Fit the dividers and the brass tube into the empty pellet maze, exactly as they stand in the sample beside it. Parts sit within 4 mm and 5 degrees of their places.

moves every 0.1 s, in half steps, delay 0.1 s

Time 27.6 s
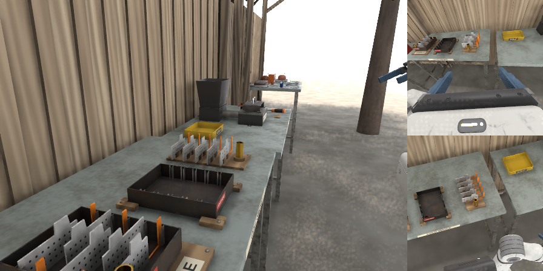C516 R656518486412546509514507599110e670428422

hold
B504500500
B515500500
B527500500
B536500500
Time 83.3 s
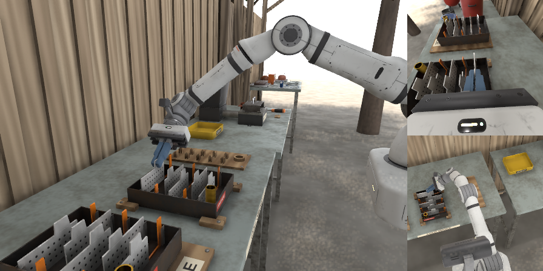C516 R467571422472556422406500533002e559485447

R500524500
R502514501
hold
R502504501
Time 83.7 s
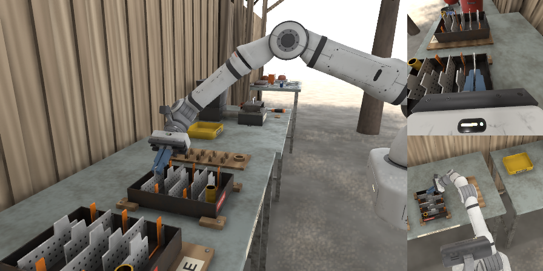C516 R467575422472556422406499533002e558488448

R500504500
hold
hold
R500504500500500500518
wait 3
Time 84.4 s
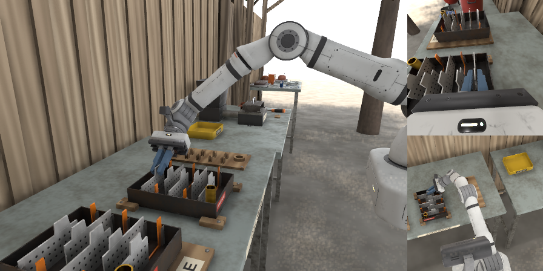C516 R467576422472556422406500533014e558489448

hold
hold
R500496500
R500492500
R502480501
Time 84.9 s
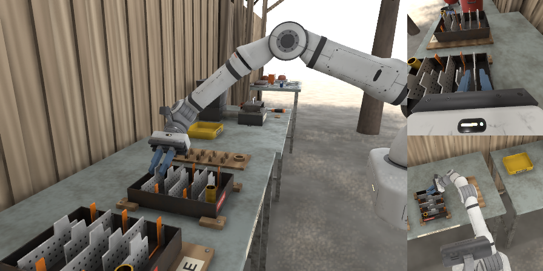C516 R467576422472556422406500533020e558489448

R501462502
R505444510500500500540
R510436524
R517434542
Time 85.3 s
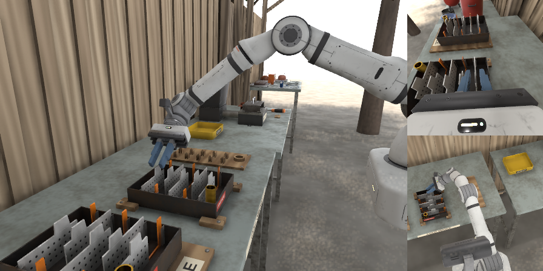C516 R468569422472556422406500533020e560484448

R522434561
R526438570
R528444575
R526456570
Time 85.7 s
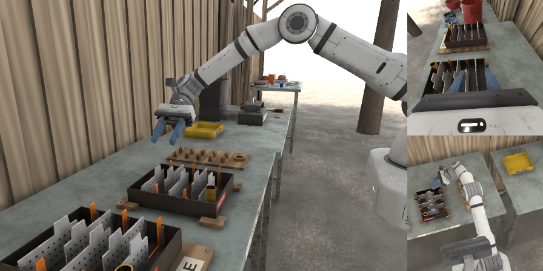C516 R471555434472556422406500534051e565477452

R523470559
R515484542
R509492526
hold
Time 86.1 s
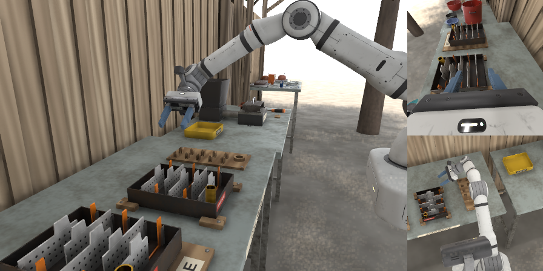C516 R476549446472556422406500534060e569474458

R501500502
hold
hold
hold
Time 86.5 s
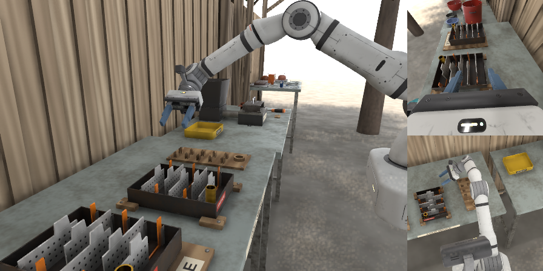C516 R476548448472556422406500533060e570474459

hold
hold
hold
hold
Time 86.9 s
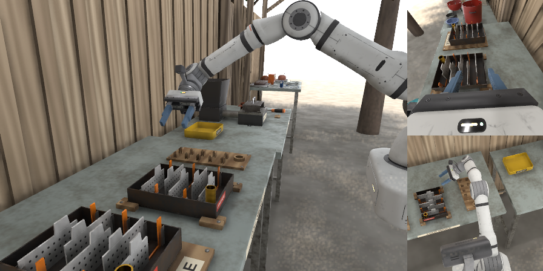C516 R476548448472556422406500533060e570474459

hold
hold
hold
hold
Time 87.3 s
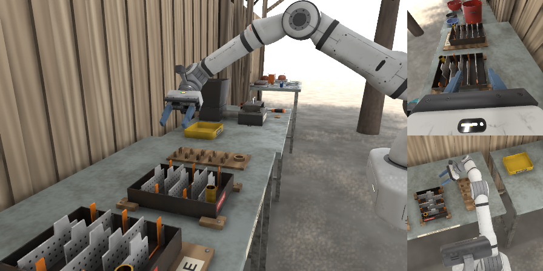C516 R476548448472556422406500533060e570474459

done
